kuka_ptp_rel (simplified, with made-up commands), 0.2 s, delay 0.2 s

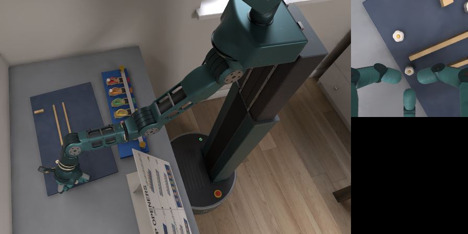R joints -8 43 53 25 -64 139, 649 116 36, 0 0 -100, -73 -69 0, 26, tips 0 -22 136, 19 11 136, -18 10 137. Torso joints 669. Base. Camera 419 488 1135, -19 -46 -87, -97 24 9

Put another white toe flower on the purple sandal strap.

PTP_REL {A1 0.04, A2 0.34, A3 -2.82, A4 0.98, A5 2.27, A6 -1.41}
GRIP(25.8)
